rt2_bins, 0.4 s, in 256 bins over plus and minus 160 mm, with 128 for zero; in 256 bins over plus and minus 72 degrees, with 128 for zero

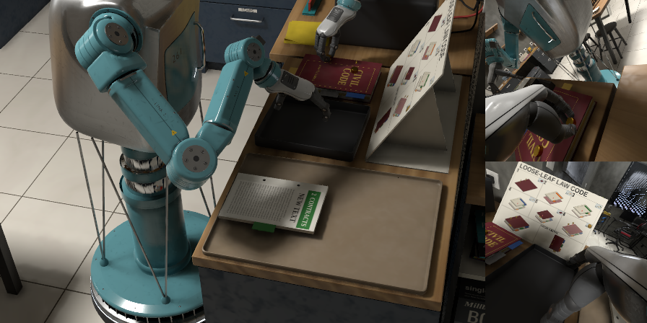R 443 -20 103, 1 33 -94, 100 -3 0, 96, tips 15 -12 123, 21 106 124, 4 106 125. L 431 330 46, -1 1 -100, 48 88 1, 10, tips 14 -35 123, 24 -60 125, 6 -60 125. Base. Camera 806 -1446 1143, -27 73 -63, 95 30 -5

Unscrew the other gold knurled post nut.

0 128 128 128 128 128 128 0 128 128 128 128 128 128 128 128 128 128 128 128 128 127 209 255 128 127 128 128 129 128 128 128 128 128 128 128
